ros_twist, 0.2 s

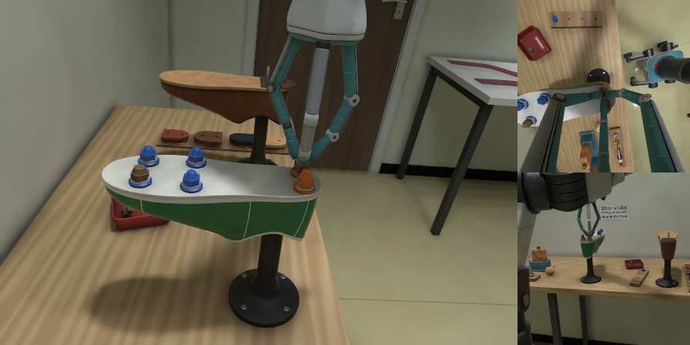R 520 -161 244, 0 1 -100, -68 73 0, 7, tips 0 -9 199, 8 5 198, -9 5 198. Camera 663 265 477, -17 -84 -51, -98 15 9

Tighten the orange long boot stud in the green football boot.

twist: {linear: {x: 0.000, y: 0.000, z: 0.000}, angular: {x: -0.01, y: 0.00, z: -2.09}}
gripper: {position: 0.000}
thumb: {thumb_x: 0.000, thumb_y: -0.005, thumb_z: 0.005}
index: {index_x: 0.000, index_y: 0.000, index_z: 0.000}
middle: {middle_x: 0.000, middle_y: 0.000, middle_z: 0.000}
